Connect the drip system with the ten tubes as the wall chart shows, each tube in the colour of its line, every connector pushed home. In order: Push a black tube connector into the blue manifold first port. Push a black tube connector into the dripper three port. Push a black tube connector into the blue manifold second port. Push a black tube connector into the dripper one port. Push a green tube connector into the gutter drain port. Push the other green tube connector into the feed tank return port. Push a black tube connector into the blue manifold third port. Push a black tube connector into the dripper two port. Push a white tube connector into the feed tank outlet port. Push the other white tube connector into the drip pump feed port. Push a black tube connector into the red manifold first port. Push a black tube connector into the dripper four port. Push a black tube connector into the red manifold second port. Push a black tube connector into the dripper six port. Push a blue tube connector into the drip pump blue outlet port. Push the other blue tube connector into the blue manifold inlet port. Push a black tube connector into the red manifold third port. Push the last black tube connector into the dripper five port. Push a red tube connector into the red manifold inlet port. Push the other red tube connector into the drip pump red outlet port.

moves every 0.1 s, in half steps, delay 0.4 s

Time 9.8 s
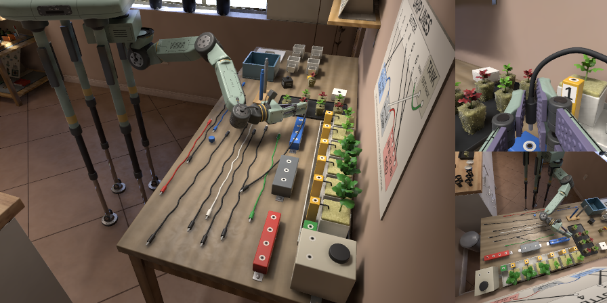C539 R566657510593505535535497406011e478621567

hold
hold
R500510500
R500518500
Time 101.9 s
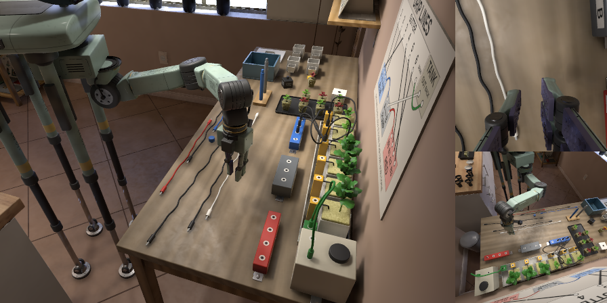C539 R502656415500600499589499454021e471617498

R480522484499494502500
hold
hold
hold
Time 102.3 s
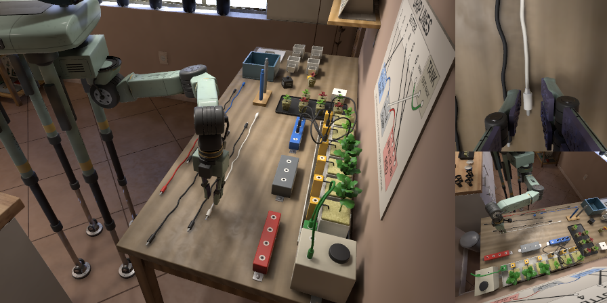C539 R488666403499600497595500468021e471622493

hold
R502514501503500499497
R504530500
R503538499503500499500
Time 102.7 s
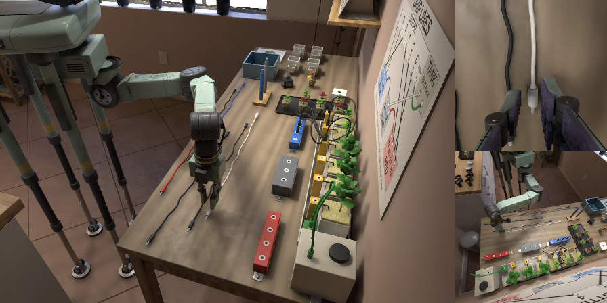C539 R486668402499600497595500470021e471623492

R502534501
R500524500
R500512500500500500482
R500506500
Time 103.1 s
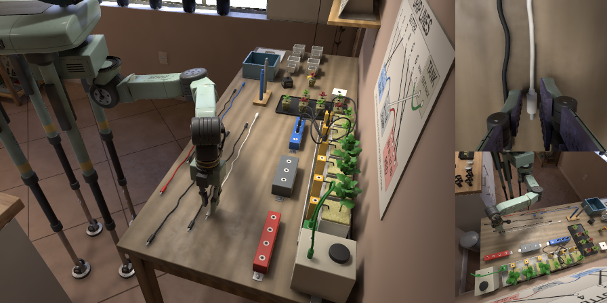C539 R487672402499600498595500470018e471624491

hold
hold
hold
hold
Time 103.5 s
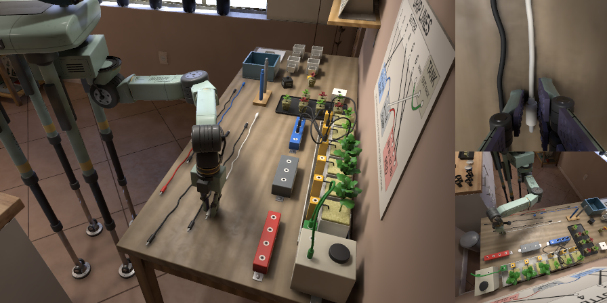C539 R487676402499600499595500469014e472626491

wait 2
R497480489500504500500
R495458476500510500500
R494450462501528498500
R498452452501548498500
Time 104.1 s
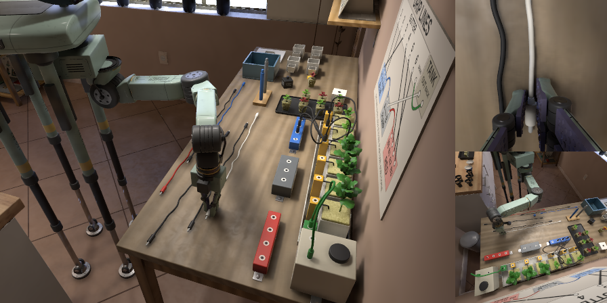C539 R487677402499600499595500469010e472627491

R506456446501562498500
R514456444503570495500
R525458445513570482500
R534460446521568468500
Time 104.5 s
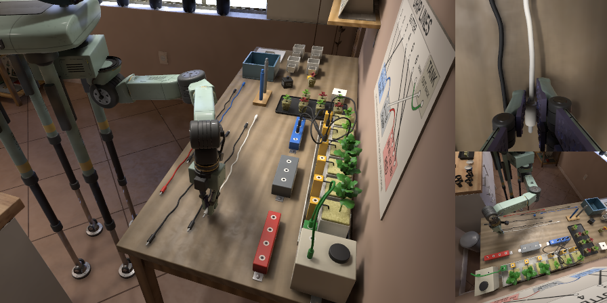C539 R486669397499600499591500460010e469623486

R540462451523562456500
R547462458521558448500
R555460460515556442500
R560460461510552439500
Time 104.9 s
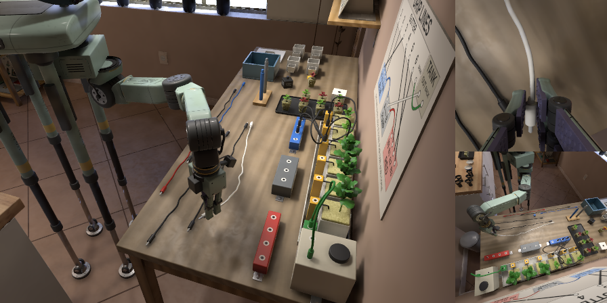C539 R489660386504600503561500421010e459619467

R569462461504550438500
R576464461499546435500
R587464462493534429500
R595464463489520424500
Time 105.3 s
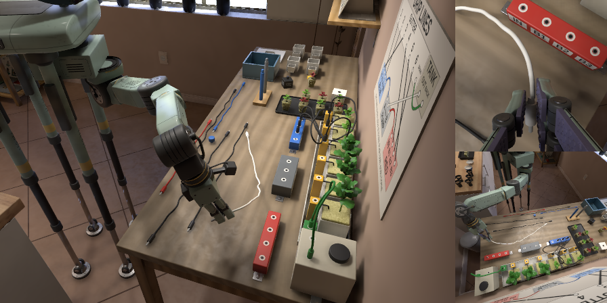C539 R497653377536593510526500403010e447614455

R597472468488510426500
R595478472487504427500
R587488477489504443500
R583494481493504457500
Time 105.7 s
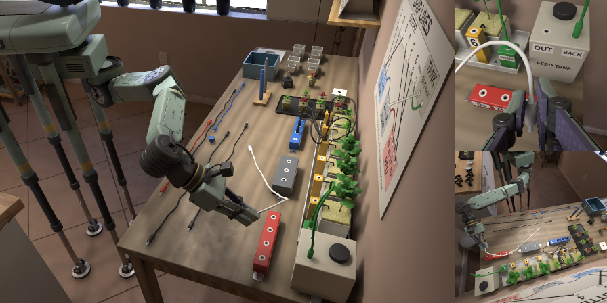C539 R515643368580560491489499401010e452610462

R567502488496502475500
R544508491
R524506495
R510504499
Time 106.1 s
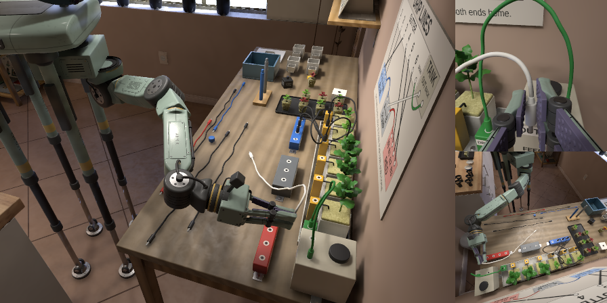C539 R535638361598514484485498401010e451618457

hold
hold
hold
hold
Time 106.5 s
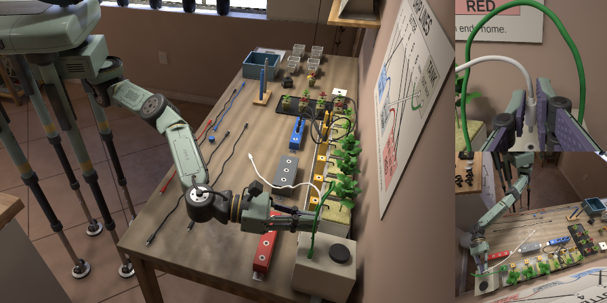C539 R546638359599503484484498401010e448628451

hold
hold
hold
hold
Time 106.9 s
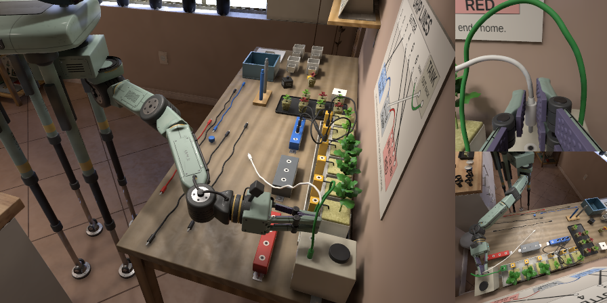C539 R546638359599503484484498401010e448628451

hold
hold
hold
hold
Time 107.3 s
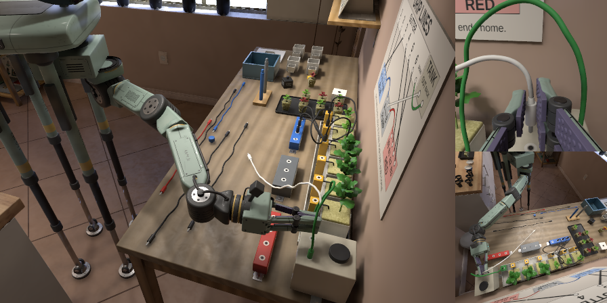C539 R546638359599503483484498401010e448628451

hold
hold
hold
R500510500
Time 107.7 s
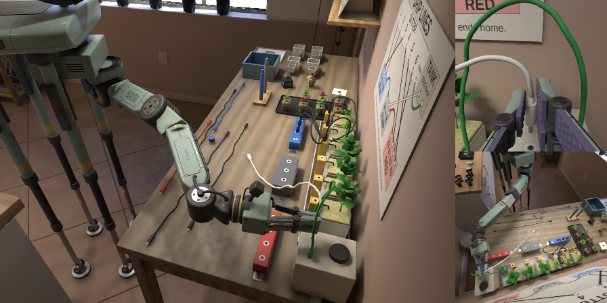C539 R546638359599503483484498401010e448628451

R500518500
R501524498
R501522498
R500518500
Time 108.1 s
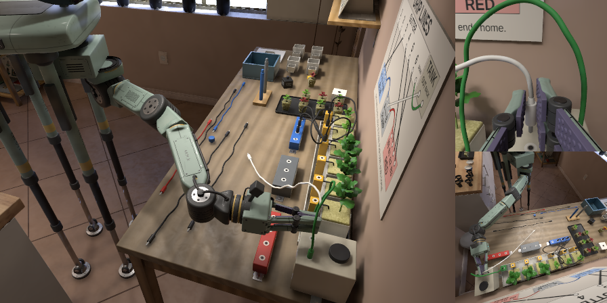C539 R546638359599503483484498401010e448628451

R500514500
R500514500
R498516499
R500520500
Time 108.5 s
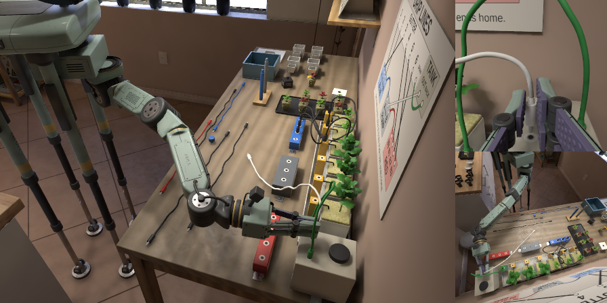C539 R546643359599503484484498401010e448631451

R500524500
R500528500
R500532500
R501532498
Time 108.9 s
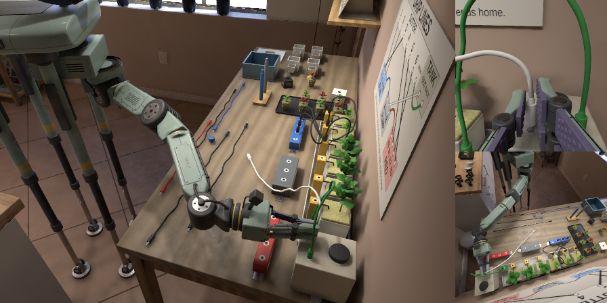C539 R546645359599502483484498401010e448632451

hold
hold
R500514500
R500504500501500505511
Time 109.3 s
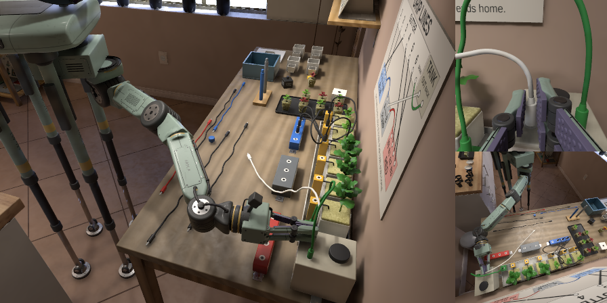C539 R546647359599501483483498401010e448634450

R500502500
hold
hold
R497498501
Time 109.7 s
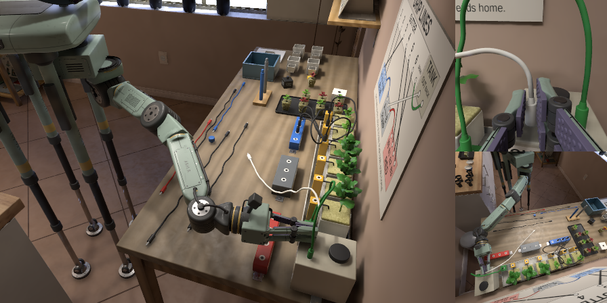C539 R546647359599501483483498401010e448634451

R485498503
R468496507
R448490514500500504500
R433486524501502514500
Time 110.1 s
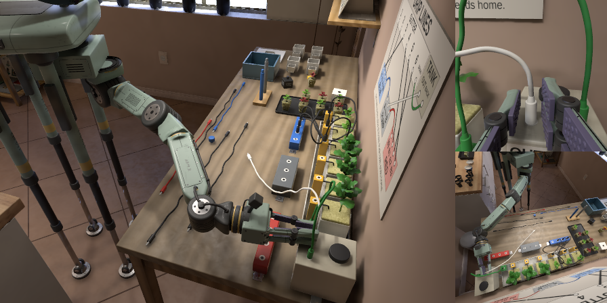C539 R546647359599503483483498401022e448633451

R426484540508512535500
R427484557514522556500
R435486573521532568500e553428639
R442492584528540572500e561484646
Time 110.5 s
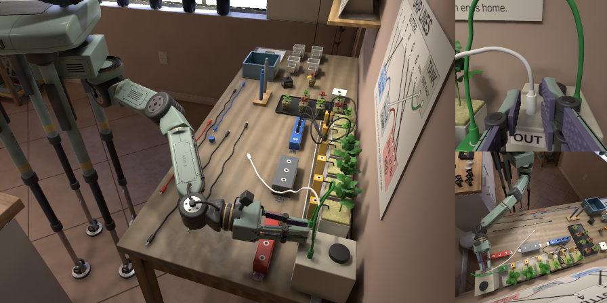C539 R539646361598504483483498401022e452626456

R459494599532544569500e553516632
R470496612536546565500e533512607
R476500625543546562500e517504579
R481506632547546559500e510508550
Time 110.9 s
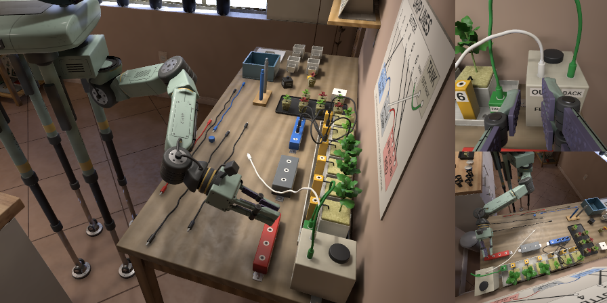C539 R523643372587540471469499405022e462608480

R489514639549544556500
R496522639550544550500
R501526637547544539500e500498507
R506532637541544529500e501498526
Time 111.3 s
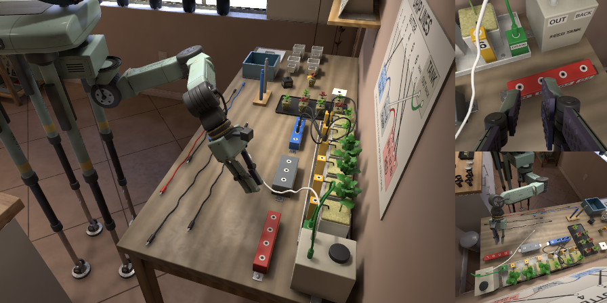C539 R516642396546582466439501420022e470609504

R511542633528544516500
R512554623515542506500
R513564602507532504500
R510566578503522502500
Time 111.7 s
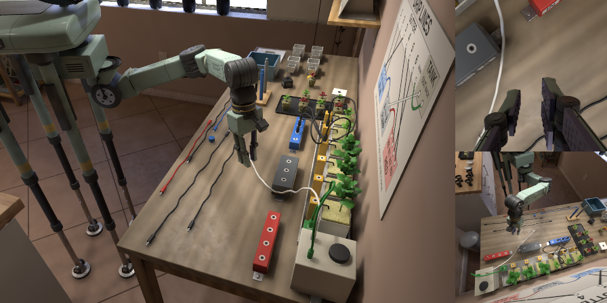C539 R514646422510599487419500442022e471611509

R506562545502512501500
R503554523
R502530508
R501510503
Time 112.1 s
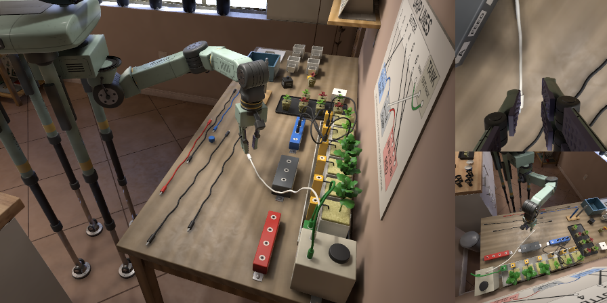C539 R517658452499600503404500472022e472615526

hold
hold
hold
hold
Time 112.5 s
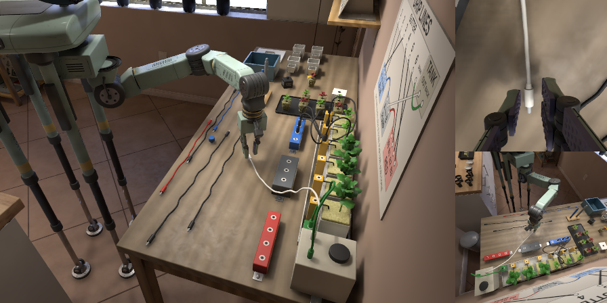C539 R518668458499600503403500477022e472620533

R500498500
R502498501
hold
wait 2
R501514498496500500497
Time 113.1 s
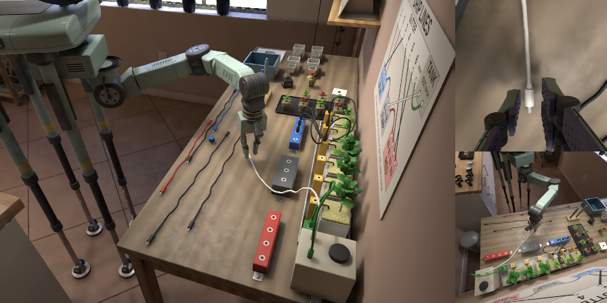C539 R518668458499600504403500477022e472620533

R504528498492500498500
R503534499494498499500
R501532498
R501524498498500499500
R500516500498500499482
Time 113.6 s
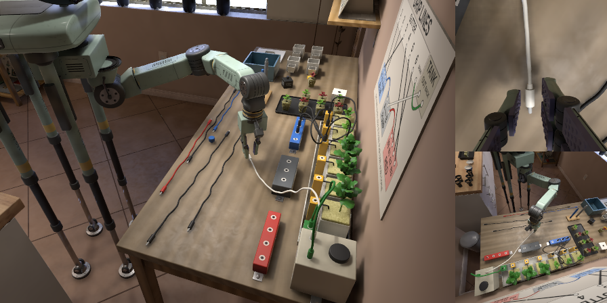C539 R518668458499600503403500477022e472620533

hold
hold
hold
hold
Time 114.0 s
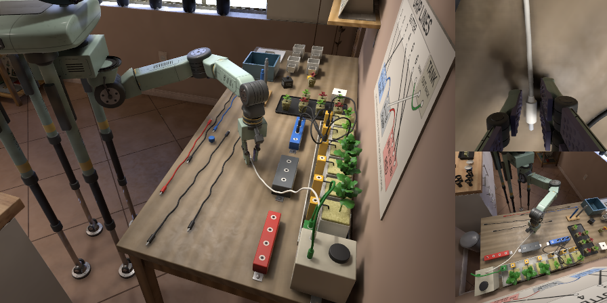C539 R518676458500600499403500476019e472624536

hold
hold
hold
R499478497
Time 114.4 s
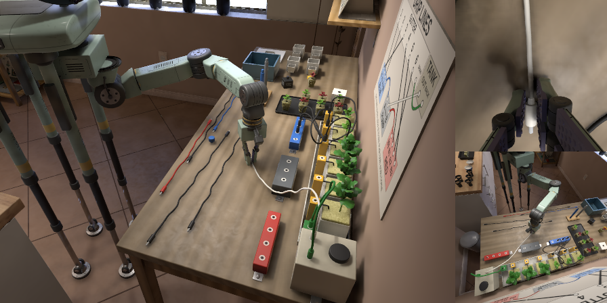C539 R518677458500600499403500476011e472625536

R500452493498496499500
R499436481490484497500
R501434470481468493500
R502446464469456486500
R504458461457448478500
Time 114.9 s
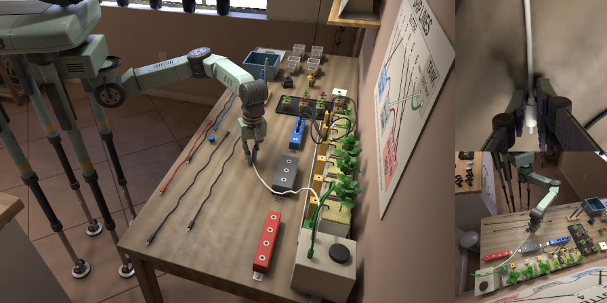C539 R518673458500600499403500476011e472624536

R505468459454448471500
R508472458456446465500
R510478459460446461500e484494535
R510484459464446458500e492492514
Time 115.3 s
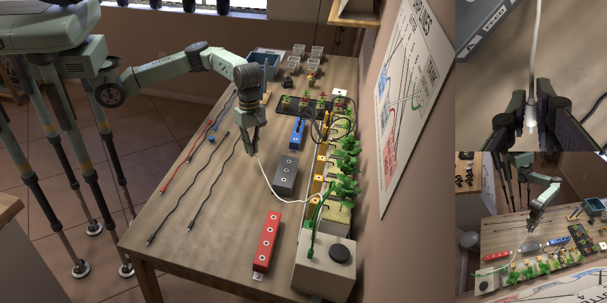C539 R518662452508599486410501455011e470619538

R511488460467446453500e501486487
R514490464474448450500e512488459
R517490466478448446500
R520492470484446444500
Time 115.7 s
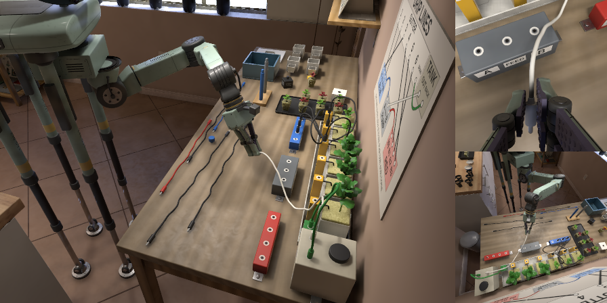C539 R520656443541585466436501423011e467618549

R523496476488446445500
R524498482495444444500
R528500488502446448500e503496347
R532502493506446453500e486482344
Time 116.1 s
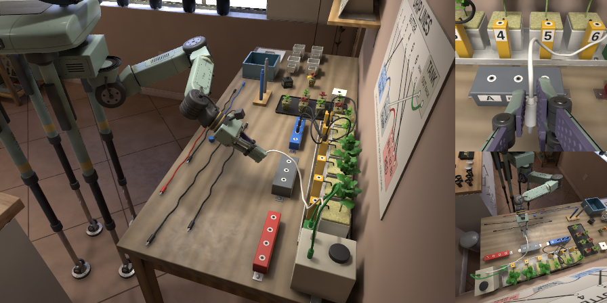C539 R523653436580555476471500404011e469616541

R545500503507456467500e481488378
R555504509506468482500e486504420
R554506515502482492500e495512465
R540508514
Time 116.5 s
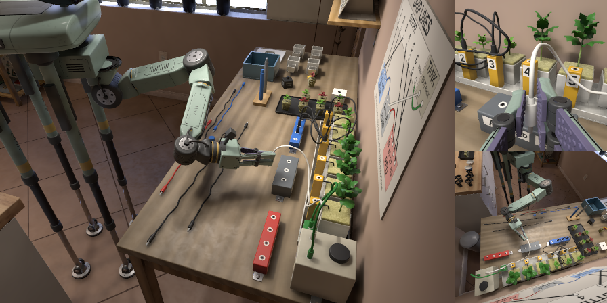C539 R530653431598513515516499401011e473617512

R525506510
hold
hold
hold
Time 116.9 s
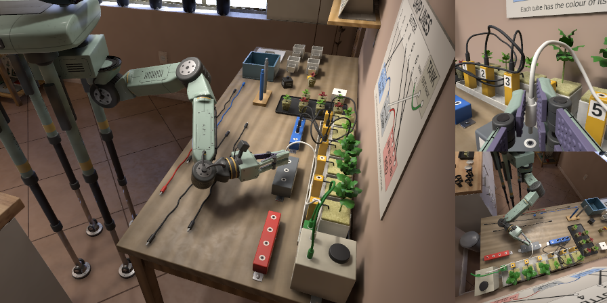C539 R540654433594501535535498406011e470617493

R499510502
R500520500
R500524500
R500520500
R500516500
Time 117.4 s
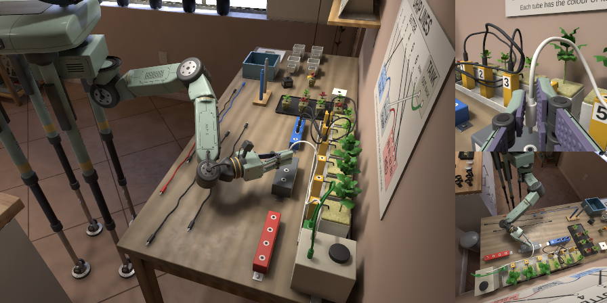C539 R543654434594501535535498406011e470617494

R500516500
R500514500
R500516500e495502493
R500520500e493496489
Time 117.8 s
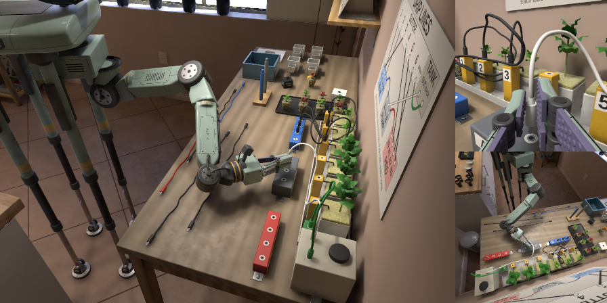C539 R543659434594501535535498406011e471620493

R500522500e496500491
R500526500e500504493
R500532500
R502526501
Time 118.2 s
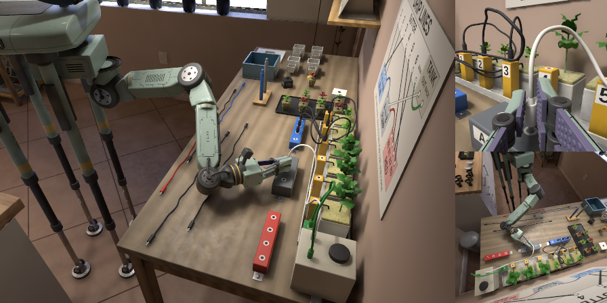C539 R543661434594500535535498406011e471621492

R502524501
hold
hold
R499512502
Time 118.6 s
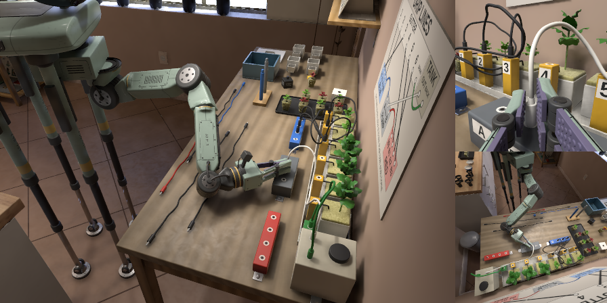C539 R542663434594498535535497406011e470621490

R499502502500500507510
R499500502
hold
hold
R498500499
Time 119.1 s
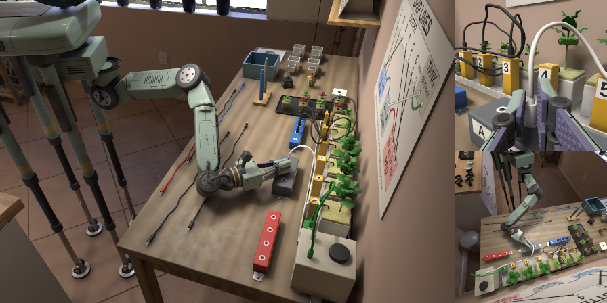C539 R542663434594499535535498406011e470621490

R487496495
R472492488499500502500
R455486481496500511500
R445484475491500523500
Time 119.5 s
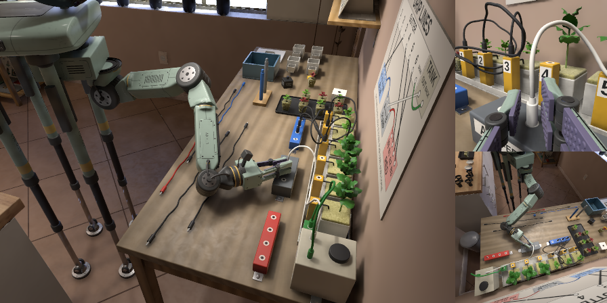C539 R542663434594501535535498406021e470620491

R438484471484498539500
R436486467480498555500
R426486460476500569500
R422486455473500575500
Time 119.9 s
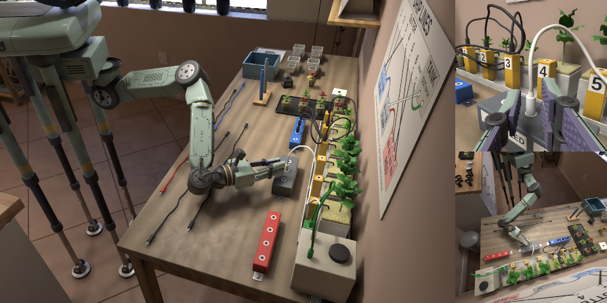C539 R535661431594507534535498406021e469618491

R418488450470494575500
R412492444469488577500
R415496444469476570500e490510457
R420498447467464564500e486502457
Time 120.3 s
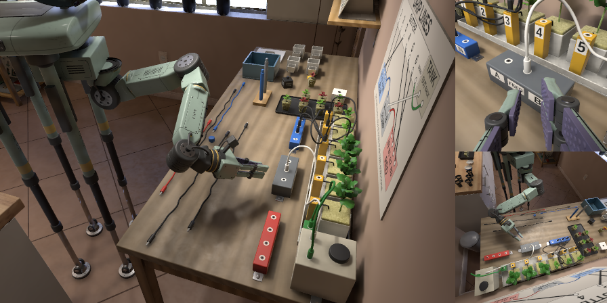C539 R520658423581550530535499407021e468613494

R422500448463456560500e491504472
R424504447460450553500e500508488
R423510441464444539500e504514498
R421518440472438525500
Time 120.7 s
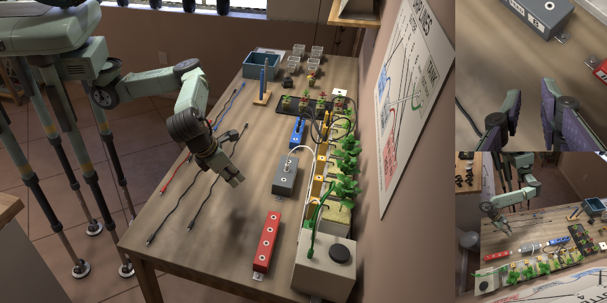C539 R501656411539590521548499412021e467615489

R431530448483438513500
R449540461494446506500
R468546475499466502500
R481546485500484500500
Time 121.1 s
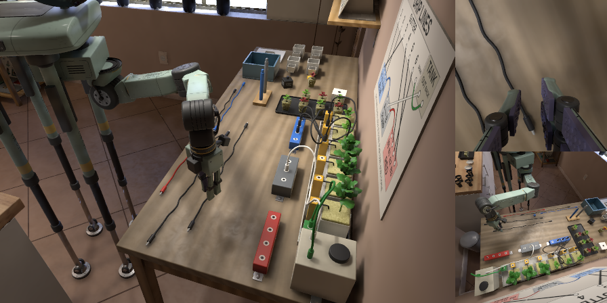C539 R487657401505600504574499433021e467616485

R494528494
hold
hold
R503516502500500500497
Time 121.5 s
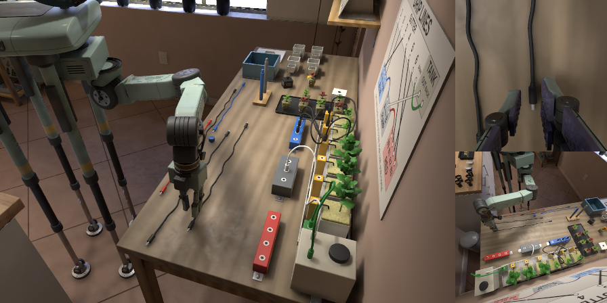C539 R475664392499600497594500465021e467620482

R506530501
R506536501
R503530499
R503522499
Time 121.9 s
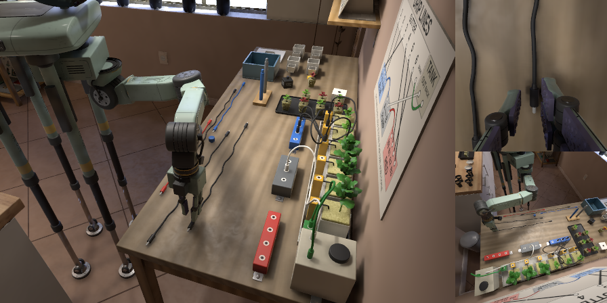C539 R474668391499600497595500467021e467622482

R500514500500500500482
R500508500
hold
hold
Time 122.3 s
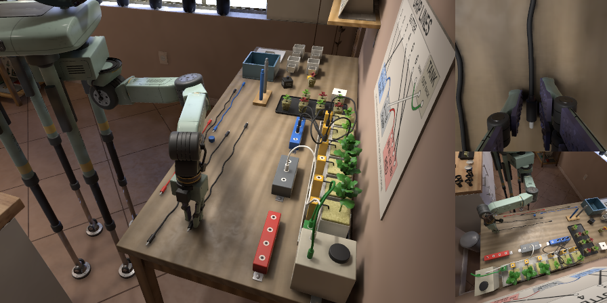C539 R475675391499600497595500467018e468625483

hold
hold
hold
hold
